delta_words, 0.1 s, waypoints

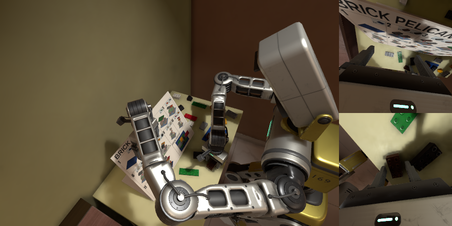R 146 828 419, 1 100 0, -72 0 70, 51. L -134 611 392, 0 100 0, 49 0 87, 110. Base. Camera 851, -6 73 68, 100 8 0

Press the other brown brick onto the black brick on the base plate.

R down 4 ccw 1 B500500500
